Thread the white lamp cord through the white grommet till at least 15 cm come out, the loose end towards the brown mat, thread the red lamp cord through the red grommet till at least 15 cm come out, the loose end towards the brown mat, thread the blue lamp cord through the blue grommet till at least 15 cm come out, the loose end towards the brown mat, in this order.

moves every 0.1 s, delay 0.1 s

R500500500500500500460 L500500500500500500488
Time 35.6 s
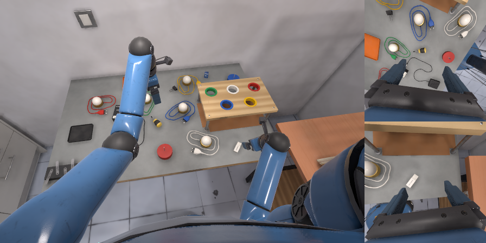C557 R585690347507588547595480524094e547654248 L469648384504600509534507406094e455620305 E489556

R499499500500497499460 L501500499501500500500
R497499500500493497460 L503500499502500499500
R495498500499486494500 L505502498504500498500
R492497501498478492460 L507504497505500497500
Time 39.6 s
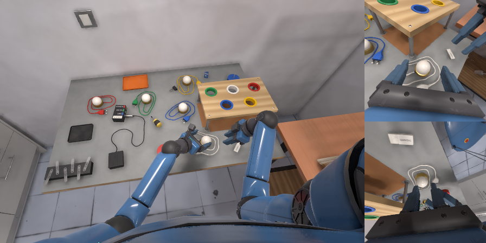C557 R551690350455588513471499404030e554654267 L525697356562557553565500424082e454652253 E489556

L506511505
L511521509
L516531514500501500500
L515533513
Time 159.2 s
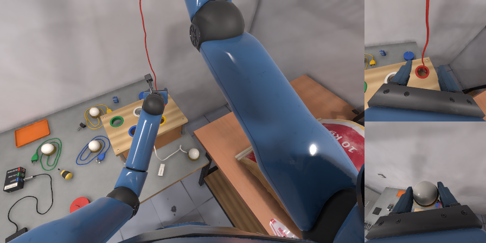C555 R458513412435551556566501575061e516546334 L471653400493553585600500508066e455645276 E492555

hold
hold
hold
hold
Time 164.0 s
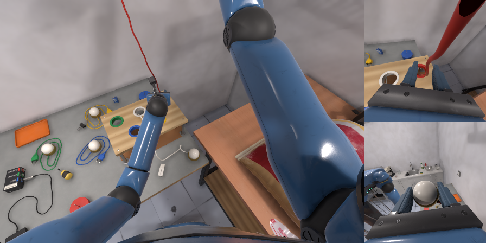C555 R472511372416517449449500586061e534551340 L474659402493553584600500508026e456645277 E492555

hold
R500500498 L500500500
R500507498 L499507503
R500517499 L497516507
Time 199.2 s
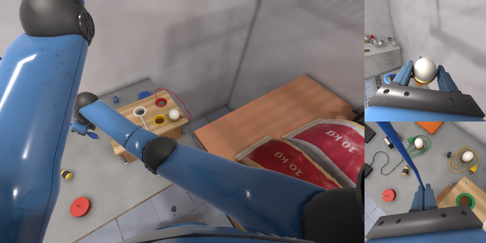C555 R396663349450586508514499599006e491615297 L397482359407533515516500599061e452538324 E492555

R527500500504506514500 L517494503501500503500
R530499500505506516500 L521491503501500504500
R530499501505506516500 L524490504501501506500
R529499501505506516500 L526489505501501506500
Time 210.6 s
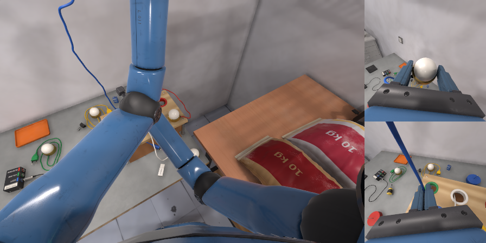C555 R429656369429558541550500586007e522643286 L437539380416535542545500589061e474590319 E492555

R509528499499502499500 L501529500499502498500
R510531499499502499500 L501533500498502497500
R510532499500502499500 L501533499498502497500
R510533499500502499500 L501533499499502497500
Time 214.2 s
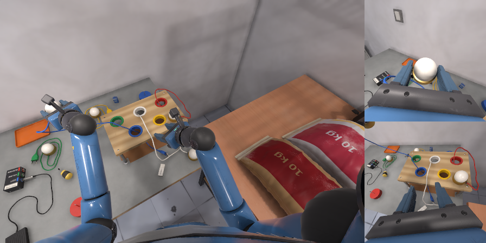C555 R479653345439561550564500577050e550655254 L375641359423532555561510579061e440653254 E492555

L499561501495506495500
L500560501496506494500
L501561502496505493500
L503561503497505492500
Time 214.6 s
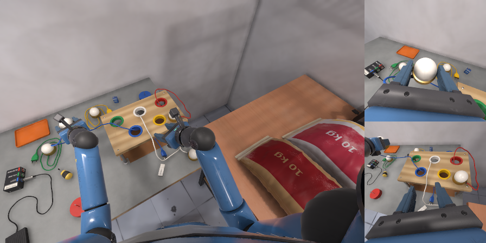C555 R479653345439561550564500577050e550655254 L374668359431543559568510573061e441654249 E492555

L506561504497505491500
L508558504497505491500
L509551505498504492500
L508538504499503494500
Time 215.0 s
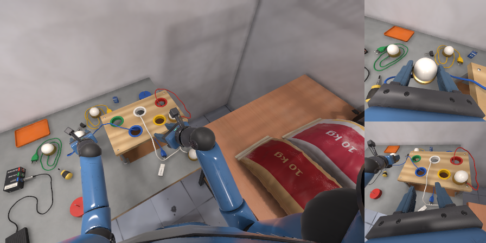C555 R479653345439561550564500577050e550655254 L377695360442553561574503567061e440654251 E492555

L505523502499502496500
L503511501
hold
L501498500500501500500
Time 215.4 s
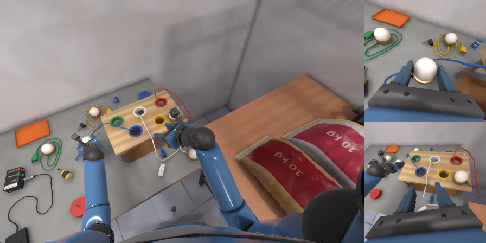C555 R479653345439561550564500577050e550655254 L378705361446557562575500566061e439653252 E492555

hold
hold
hold
hold
L500498501
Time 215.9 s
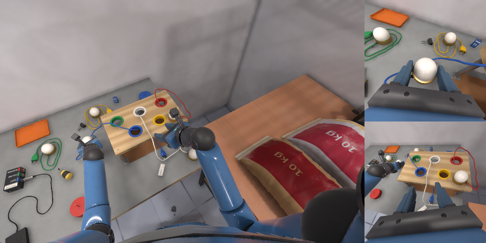C555 R479653345439561550564500577050e550655254 L378705361447557562576500565061e439653252 E492555

R501500500
hold
hold
L500499500
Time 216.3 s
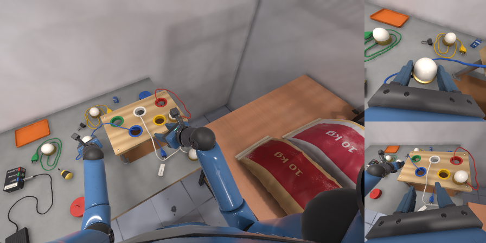C555 R479653345439561550564500577050e550655254 L378704362447557562576500565061e439653252 E492555

hold
L501503499
L502511498
L503519497
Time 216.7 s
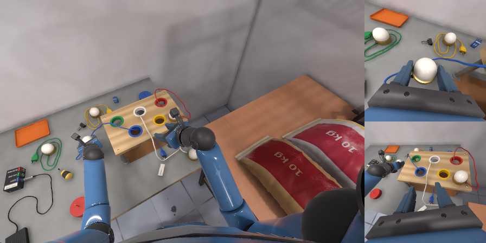C555 R479653345439561550564500577050e550655254 L379706362447557562576500565061e439653253 E492555

L504523497
L504521496
L503515497
R500499500 L502509499500500500517
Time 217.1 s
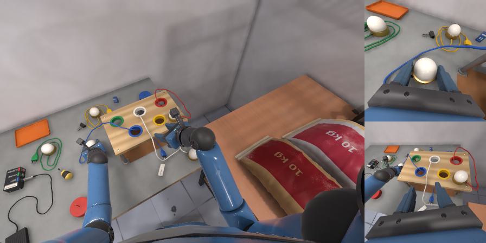C555 R479653345439561550564500577050e550655254 L380715360446557562576500565061e438653254 E492555

hold
L501500499
hold
hold
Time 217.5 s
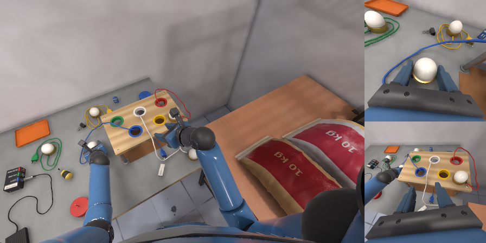C555 R479653345439561550564500577050e550655255 L380717361446557562576500565063e438653255 E492555

hold
hold
hold
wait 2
L501496498
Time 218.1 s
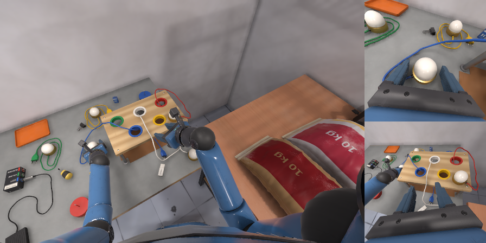C555 R479653345439561550564500577050e550655255 L380717360446557562576500565078e438653255 E492555

L503489496
L507477491
L511465485
L512457479500499499500
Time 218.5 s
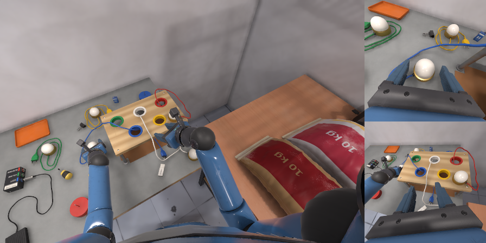C555 R479653345439561550564500577050e550655254 L383708356447557562576500565078e441654247 E492555

L511453473
L509451468499498499500
L507451466
R500500500 L506452467499498499500
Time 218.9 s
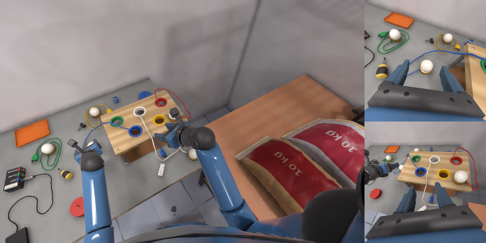C555 R479653345439561550564500577050e550655255 L387687343446559561575499567078e446655233 E492555

L505453467498498499500
L505454467
L505457469499498500500
L504465475499498499500
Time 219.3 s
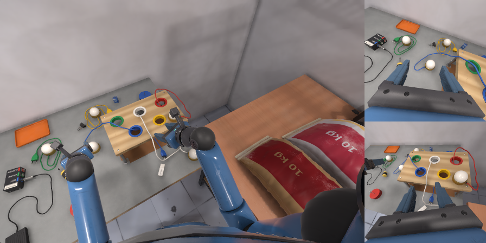C555 R479653345439561550564500577050e550655255 L390669331446560559573500568078e449654225 E492555

L502475482
L501486490499499500500
L500495496
L499499500
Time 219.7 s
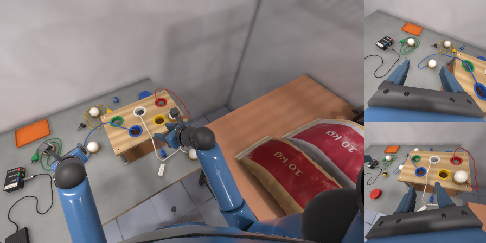C555 R479653345439561550564500577050e550655255 L391660324446562557572500569078e451653222 E492555

hold
hold
hold
hold
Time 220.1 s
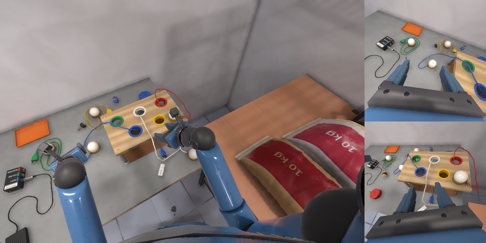C555 R479653345439561550564500577050e550655255 L391660324445562557572500569078e451654222 E492555

hold
hold
hold
hold
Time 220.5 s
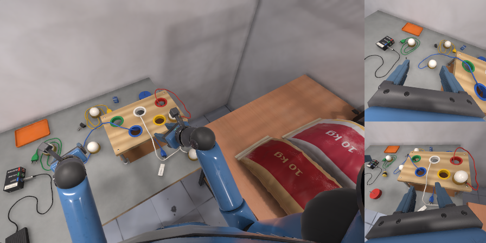C555 R479653345439561550564500577050e550655255 L391660324445562557572500569078e451654222 E492555

hold
hold
hold
hold
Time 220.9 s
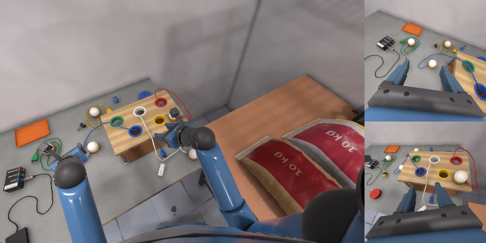C555 R479653345439561550564500577050e550655255 L391660324445562557572500569078e451654222 E492555

done
